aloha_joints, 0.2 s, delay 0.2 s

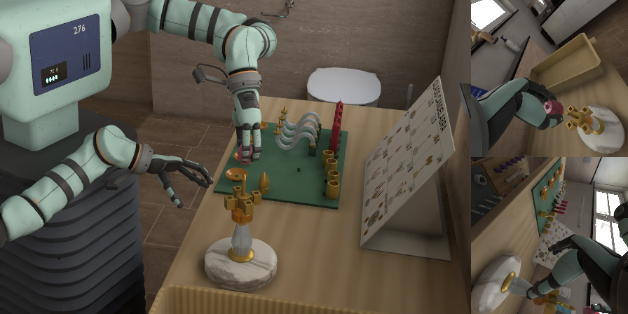R joints 31 26 -65 124 9 -69 5, 375 45 134, 81 1 -58, 3 100 7, 79, tips 13 -7 104, 18 84 106, 3 86 105. L joints 71 43 -51 106 86 -88 60, 504 38 273, 0 0 -100, -79 62 0, 23, tips 13 -20 104, 21 -55 105, 5 -56 105. Torso joints 290. Base. Camera 1036 -834 818, -47 74 -48, 84 55 2
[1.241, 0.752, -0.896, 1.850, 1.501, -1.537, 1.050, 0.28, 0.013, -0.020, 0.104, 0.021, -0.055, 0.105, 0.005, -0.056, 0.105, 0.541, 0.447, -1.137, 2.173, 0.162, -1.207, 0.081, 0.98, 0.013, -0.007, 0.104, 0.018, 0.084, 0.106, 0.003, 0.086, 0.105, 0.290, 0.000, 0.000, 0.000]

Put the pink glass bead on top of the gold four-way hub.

[1.225, 0.747, -0.900, 1.850, 1.476, -1.522, 1.044, 0.10, 0.015, -0.039, 0.098, 0.019, -0.046, 0.102, 0.005, -0.046, 0.102, 0.542, 0.448, -1.137, 2.173, 0.162, -1.206, 0.081, 0.98, 0.013, -0.008, 0.105, 0.018, 0.086, 0.106, 0.003, 0.086, 0.106, 0.290, 0.000, 0.000, 0.000]
